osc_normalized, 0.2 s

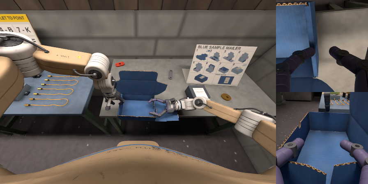R 353 -82 877, -1 99 -13, 100 1 -1, 60, tips 0 -38 146, 0 38 147. L 370 135 897, 11 -1 -99, 5 100 0, 23, tips 0 20 146, 0 -19 146. Base. Head 0 54. Camera 91 -1 1412, 58 0 -81, 0 -100 0

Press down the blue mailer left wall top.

[0.000, 0.000, 0.000, 0.000, 0.000, 0.000, 0.03, 0.000, -0.006, 0.004, 0.000, 0.000, 0.000, -0.001, -0.002, -0.052, 0.000, 0.000, 0.000, 0.63, 0.000, 0.000, 0.000, 0.000, 0.000, 0.000, 0.000, 0.000, 0.000, 0.000, 0.000]
